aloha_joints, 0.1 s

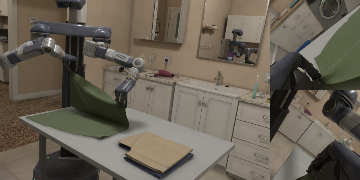R joints 20 70 -69 95 123 -86 -61, 287 46 1055, -25 23 -94, -70 63 34, 0, tips 10 40 123, 21 47 124, 2 52 127, -13 47 121, -28 49 109. L joints -4 91 102 67 -60 -90 -109, 572 356 945, 0 0 -100, -74 68 0, 1, tips 17 -36 125, 22 -52 126, 8 -51 125, -13 -47 121, -28 -49 109. Torso joints 584. Base. Camera 1862 304 1326, -97 9 -22, 7 99 9
[-0.064, 1.580, 1.776, 1.168, -1.043, -1.577, -1.898, 0.01, 0.017, -0.036, 0.125, 0.022, -0.052, 0.126, 0.008, -0.051, 0.125, -0.013, -0.047, 0.121, -0.028, -0.049, 0.109, 0.357, 1.224, -1.203, 1.666, 2.138, -1.509, -1.070, 0.00, 0.010, 0.040, 0.123, 0.021, 0.047, 0.124, 0.002, 0.052, 0.127, -0.013, 0.047, 0.121, -0.028, 0.049, 0.109, 0.584, 0.000, 0.000, 0.000]

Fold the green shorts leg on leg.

[-0.069, 1.577, 1.792, 1.149, -1.046, -1.552, -1.885, 0.00, 0.022, -0.081, 0.100, 0.018, -0.025, 0.112, 0.005, -0.040, 0.119, -0.012, -0.048, 0.121, -0.028, -0.049, 0.110, 0.384, 1.221, -1.216, 1.639, 2.148, -1.533, -1.116, 0.00, 0.021, 0.077, 0.101, 0.018, 0.026, 0.112, 0.006, 0.036, 0.118, -0.012, 0.047, 0.121, -0.028, 0.049, 0.109, 0.585, 0.000, 0.000, 0.000]
